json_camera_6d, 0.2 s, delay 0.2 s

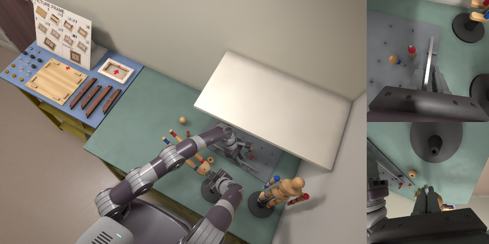R 121 239 1176, -31 -13 94, -68 72 -12, 7. L 286 189 1297, 47 65 59, -56 74 -37, 25. Base. Camera 1284, 0 -44 -90
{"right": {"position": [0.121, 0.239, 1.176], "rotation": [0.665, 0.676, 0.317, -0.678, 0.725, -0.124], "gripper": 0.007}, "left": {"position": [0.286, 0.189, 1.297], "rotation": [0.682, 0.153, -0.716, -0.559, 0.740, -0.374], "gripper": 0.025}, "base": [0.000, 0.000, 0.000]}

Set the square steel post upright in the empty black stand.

{"right": {"position": [0.121, 0.238, 1.175], "rotation": [0.662, 0.676, 0.323, -0.679, 0.724, -0.124], "gripper": 0.000}, "left": {"position": [0.290, 0.195, 1.301], "rotation": [0.676, 0.151, -0.721, -0.558, 0.744, -0.368], "gripper": 0.025}, "base": [0.000, 0.000, 0.000]}
